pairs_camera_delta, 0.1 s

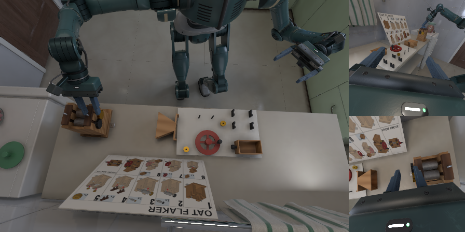R -291 -18 567, 0 77 64, -100 -1 2, 35. L 434 -181 615, -87 49 -5, -47 -81 36, 110. Base. Camera 739, -2 -28 -96

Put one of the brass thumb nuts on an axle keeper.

R: position x=+50 y=+18 z=+7 rotation rx=+0.9 ry=-0.8 rz=-4.0 | L: position x=+0 y=+0 z=+0 | base forward=+0 left=+0 turn_left=+0.0
